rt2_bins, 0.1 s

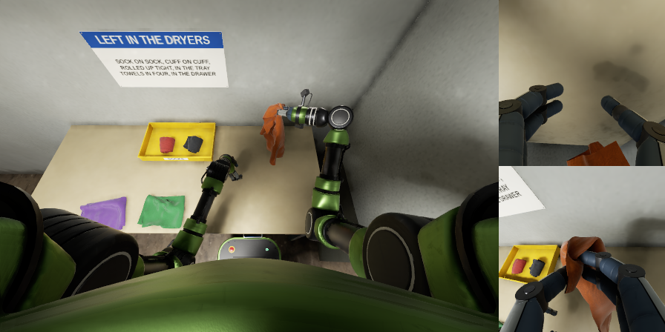R 629 -137 1213, 71 38 -59, 26 -92 -29, 0, tips 0 -8 146, 12 7 147, -12 6 147. L 496 63 928, 15 -33 -93, 97 22 8, 45, tips 0 32 146, 12 -30 147, -12 -31 147. Base. Head 0 63. Camera 96 0 1770, 45 0 -89, 0 -100 0

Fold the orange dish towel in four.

0 128 128 128 128 128 128 255 128 128 128 128 128 128 128 128 128 128 128 128 128 128 128 162 128 128 128 128 128 128 128 128 128 128 128 128 128 128
